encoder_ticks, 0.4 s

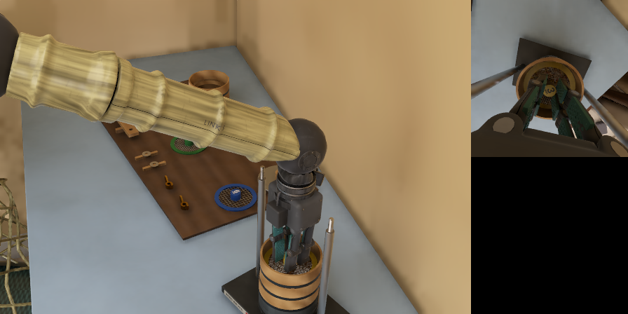R joints 124 42 28 81 -55 -61 -17, 839 -465 146, 0 1 -100, 55 -83 -1, 20. Torso joints 603. Base. Camera 693 -1276 942, 5 81 -58, 100 -6 0
3453,2526,2370,2970,1419,1356,1850,20,603,0,0,2048

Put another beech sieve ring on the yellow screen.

3456,2526,2369,2971,1420,1354,1850,35,603,0,0,2048
